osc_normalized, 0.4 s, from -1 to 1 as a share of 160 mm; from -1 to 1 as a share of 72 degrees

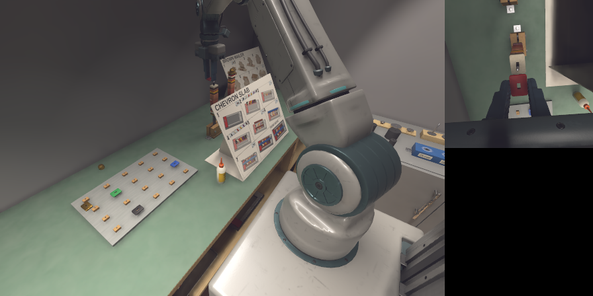R 597 -315 288, 0 -1 -100, -100 1 0, 22. Base. Camera 82 300 562, 46 -63 -62, -80 -60 1

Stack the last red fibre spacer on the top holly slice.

[-0.003, -0.092, -0.026, 0.000, 0.000, 0.000, 0.77, 0.000, 0.000, 0.000]
